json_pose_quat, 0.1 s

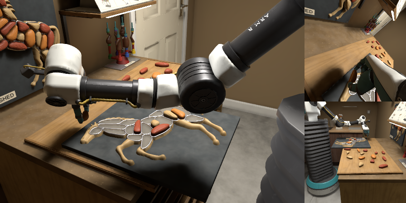R 494 -490 82, 0 0 -100, -25 -97 0, 27, tips 15 18 124, 15 74 125, 6 45 64, -10 41 58, -22 41 53. Base. Camera 414 190 471, -16 -86 -47, -98 19 -1
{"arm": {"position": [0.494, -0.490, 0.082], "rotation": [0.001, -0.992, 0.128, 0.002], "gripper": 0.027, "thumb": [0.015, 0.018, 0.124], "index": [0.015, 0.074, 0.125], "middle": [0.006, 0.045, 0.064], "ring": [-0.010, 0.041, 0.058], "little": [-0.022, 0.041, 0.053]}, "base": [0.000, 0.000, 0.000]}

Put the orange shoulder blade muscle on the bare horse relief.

{"arm": {"position": [0.490, -0.485, 0.086], "rotation": [-0.001, -0.992, 0.127, 0.000], "gripper": 0.012, "thumb": [0.015, 0.025, 0.123], "index": [0.016, 0.066, 0.124], "little": [-0.021, 0.041, 0.052]}}
